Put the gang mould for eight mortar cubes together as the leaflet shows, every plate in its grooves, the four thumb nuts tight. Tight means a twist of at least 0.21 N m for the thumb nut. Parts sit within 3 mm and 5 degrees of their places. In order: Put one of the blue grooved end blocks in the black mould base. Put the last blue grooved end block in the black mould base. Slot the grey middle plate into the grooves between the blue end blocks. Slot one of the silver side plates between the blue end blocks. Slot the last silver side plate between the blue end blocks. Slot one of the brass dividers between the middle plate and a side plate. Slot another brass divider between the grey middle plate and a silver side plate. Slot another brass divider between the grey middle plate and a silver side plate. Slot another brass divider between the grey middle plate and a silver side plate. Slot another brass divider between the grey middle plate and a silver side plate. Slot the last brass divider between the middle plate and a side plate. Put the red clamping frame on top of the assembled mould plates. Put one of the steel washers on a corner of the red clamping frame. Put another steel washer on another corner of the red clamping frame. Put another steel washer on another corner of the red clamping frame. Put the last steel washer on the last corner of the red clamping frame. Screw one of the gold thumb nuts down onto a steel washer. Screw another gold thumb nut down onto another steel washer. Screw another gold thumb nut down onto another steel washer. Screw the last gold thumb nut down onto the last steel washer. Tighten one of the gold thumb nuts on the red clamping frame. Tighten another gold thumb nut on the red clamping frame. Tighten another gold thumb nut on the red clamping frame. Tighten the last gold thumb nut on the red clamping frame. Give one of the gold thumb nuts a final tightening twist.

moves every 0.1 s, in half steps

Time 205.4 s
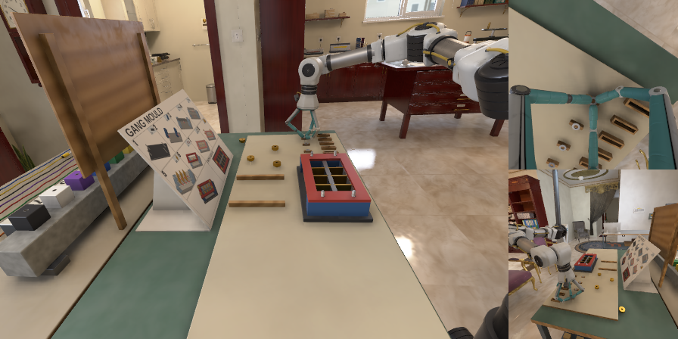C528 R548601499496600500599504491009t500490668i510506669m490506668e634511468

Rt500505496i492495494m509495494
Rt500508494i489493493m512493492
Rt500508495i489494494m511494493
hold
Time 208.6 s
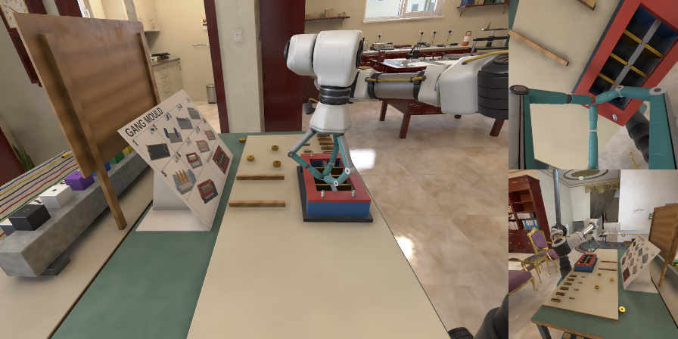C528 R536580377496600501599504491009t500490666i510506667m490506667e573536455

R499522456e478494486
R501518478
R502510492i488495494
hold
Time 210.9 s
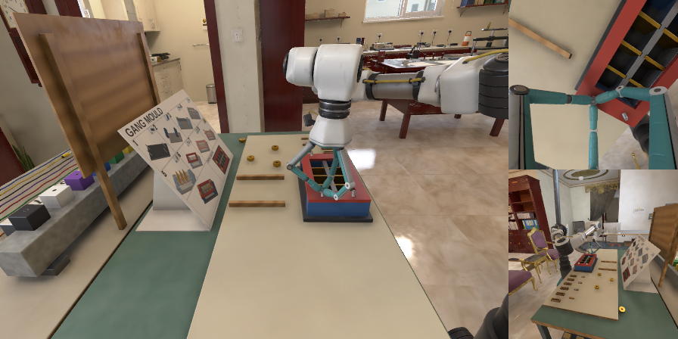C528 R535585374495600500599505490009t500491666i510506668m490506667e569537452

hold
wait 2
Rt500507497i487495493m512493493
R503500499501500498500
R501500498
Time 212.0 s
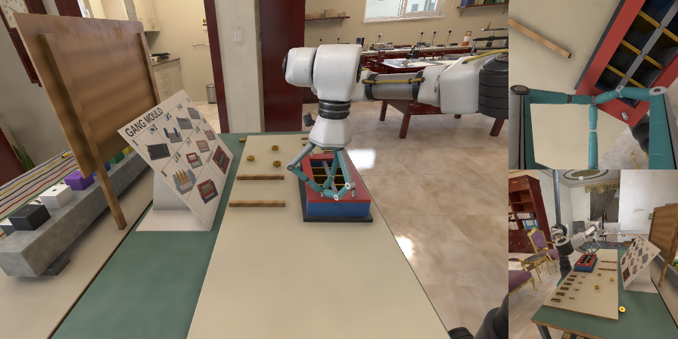C528 R535585373496600501599504490009t500491667i510506668m490506668e569537452

R500498496
R502498497
hold
R501496498
R500500500
R501504498
R504510497
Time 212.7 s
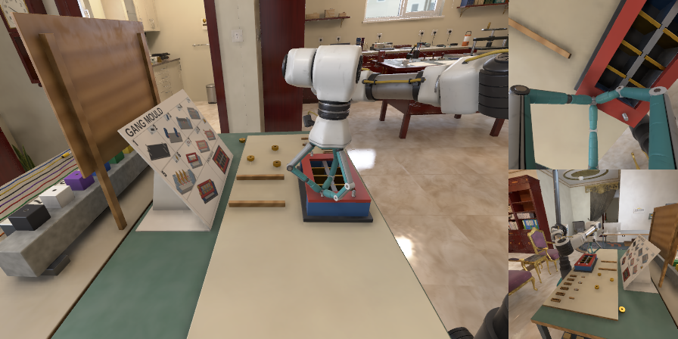C528 R535586374496600501599504491009t500491667i510506668m490506668e569537452

R504512497
R504510497
R502508497
hold
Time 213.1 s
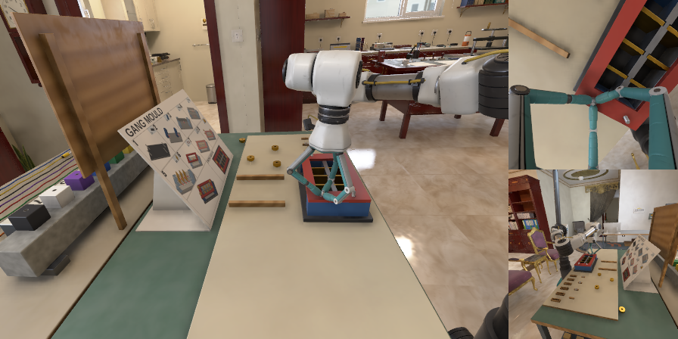C528 R535588373496600501599504491009t500491667i510506668m490506668e569538452

hold
hold
Rt500506496i489495493m511495493
R501496498t500503498i495498497m505497497
Rt500499500i500500501m500500501
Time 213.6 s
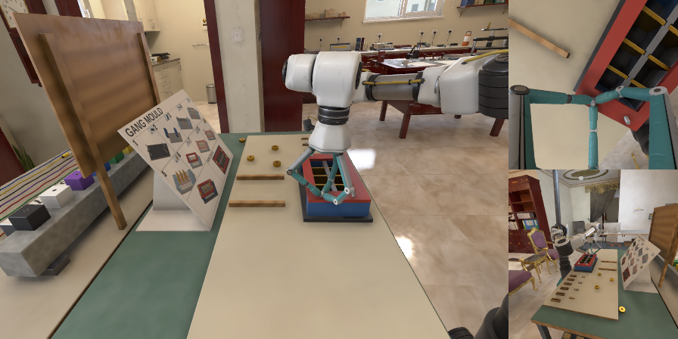C528 R535588373496600501599504491009t500491667i510506668m490506667e569538452

Ri501501500m499500500
Rt500498500i502501500m498501500
Rt500497500i502501500m497502500
R504498497t500495501i504502500m497502500
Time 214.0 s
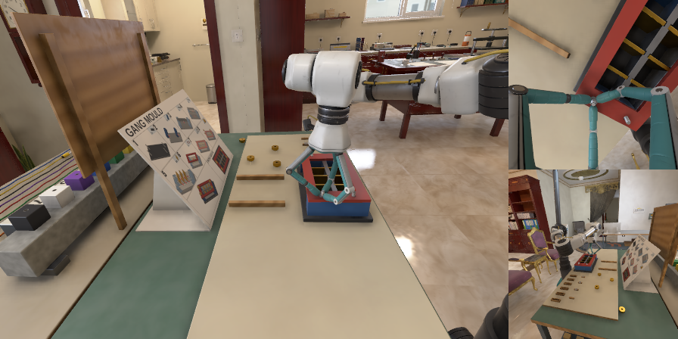C528 R535588373496600501599504491013t500488667i511507668m488507668e569538452

hold
hold
Rt500499500
R503486499t500499500
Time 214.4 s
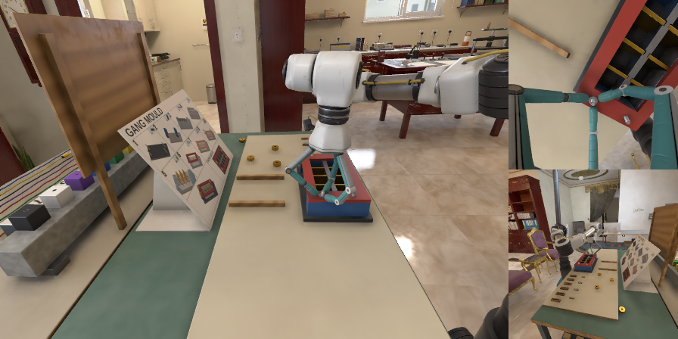C528 R535588373496600501599504491020t500484668i514509668m486508668e569538452

R503468499
R504452514
R506452538
R509460569
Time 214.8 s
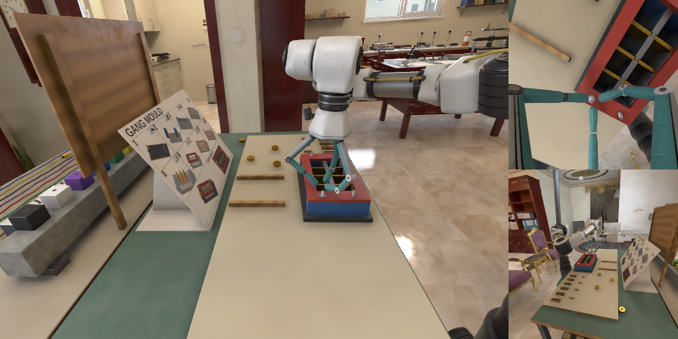C528 R536581377496600501599504490020t500484668i514509668m486508668e571535453

R512470598
R514480618
R515488630
R515492632
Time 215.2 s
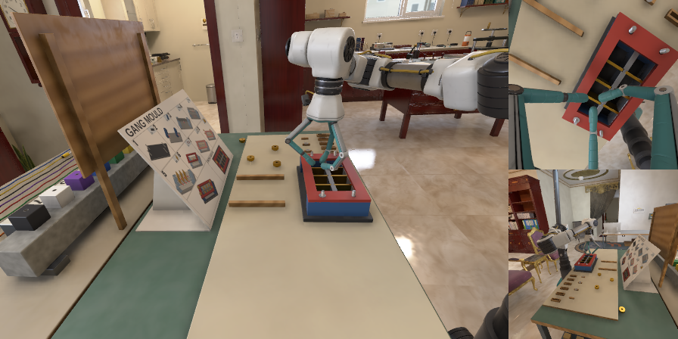C528 R538579397496600500599504491020t500484668i514509668m486508668e589529464

R514494634
R514496634
R516498635
R517498633e620452510
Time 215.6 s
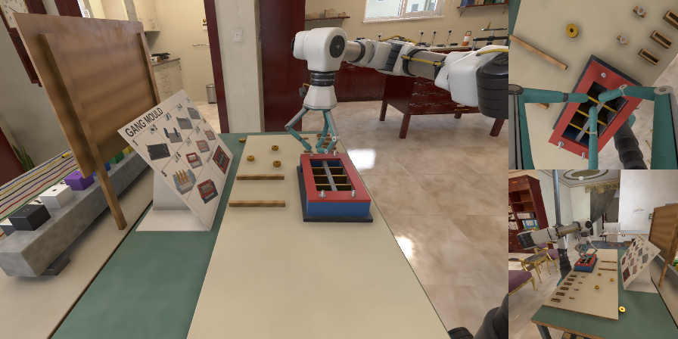C528 R540579420496600500599504491020t500484668i515509668m486508668e613520469

R514496634e604460503
R514496634e592468499
R514496634e578472496
R517498633e566476493
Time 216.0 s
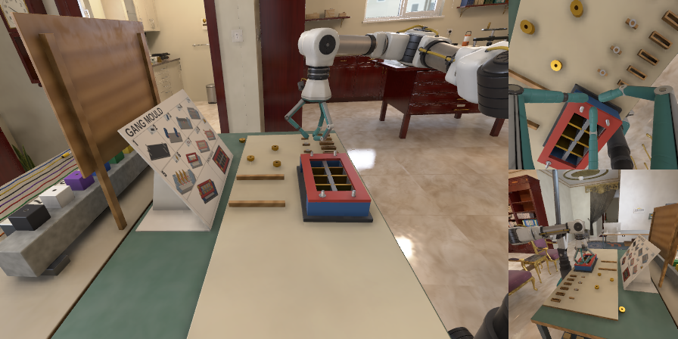C528 R543578443496600500599504491020t500484668i515509668m486508668e629514469

R517498633e554484494
R514502634
R515510632
R514524627502498501500
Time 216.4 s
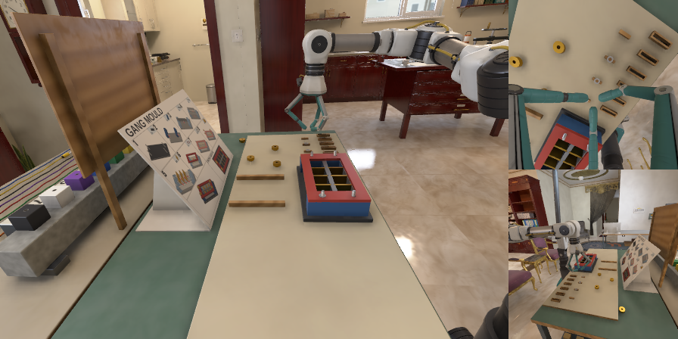C528 R545579463496600500599504491020t500484668i515509668m486508668e637511468

R514544618
R511558595
R510568568
R507566541e496514503
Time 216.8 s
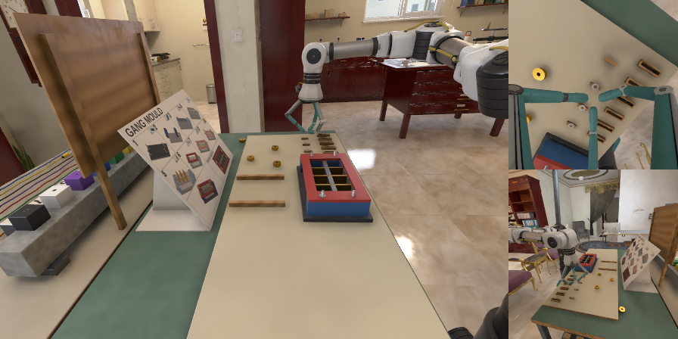C528 R547590481496600500600504491020t500484668i515509668m486508668e638510468

R505556519
R502538508
R500520500
hold
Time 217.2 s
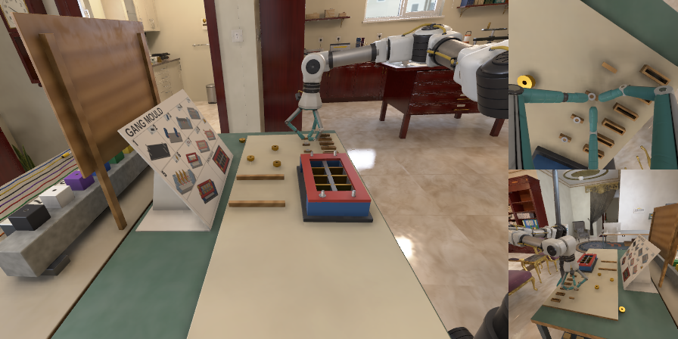C528 R547597483496600500600504491020t500484668i515509668m486508668e638512468

hold
hold
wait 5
R502502497499502502500
R500508496
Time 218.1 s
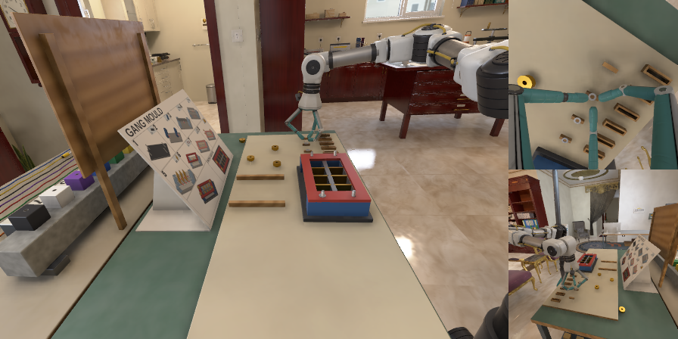C528 R547597483495600500599505491020t500484668i515509668m486508668e638512468

R500512496
R502514497
R502512497
R502510497
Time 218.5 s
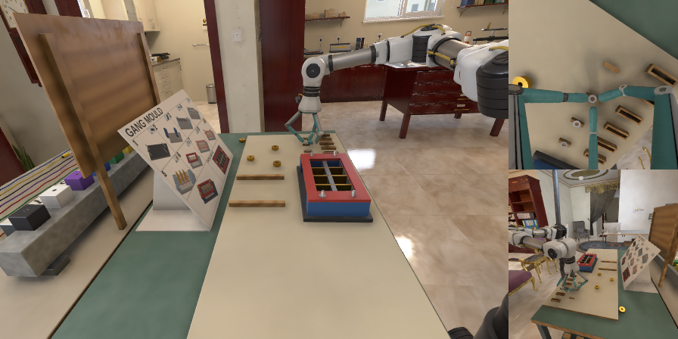C528 R547600483495600500599505491020t500484668i515509668m486508668e638512468

R502508497
hold
R501504498
hold
